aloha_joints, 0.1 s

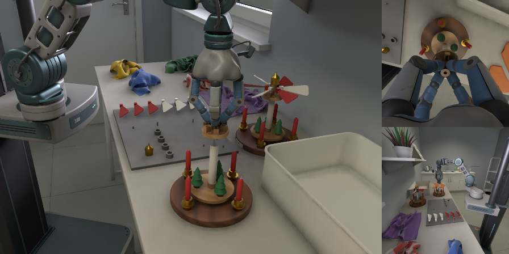R joints 55 -51 31 69 -2 78 84, 614 -164 243, 2 0 -100, 6 -100 0, 13, tips 0 -16 157, 16 0 158, 0 16 157, -16 0 158. Torso joints 582. Base. Camera 683 -854 563, -16 88 -45, 98 19 3
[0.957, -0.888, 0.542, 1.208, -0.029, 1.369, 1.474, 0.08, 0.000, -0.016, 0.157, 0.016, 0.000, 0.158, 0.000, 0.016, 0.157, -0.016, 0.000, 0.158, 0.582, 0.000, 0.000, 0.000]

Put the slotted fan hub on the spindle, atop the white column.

[0.959, -0.892, 0.573, 1.237, -0.023, 1.325, 1.469, 0.00, 0.000, -0.009, 0.154, 0.002, 0.000, 0.151, 0.000, 0.004, 0.151, -0.002, 0.000, 0.151, 0.582, 0.000, 0.000, 0.000]
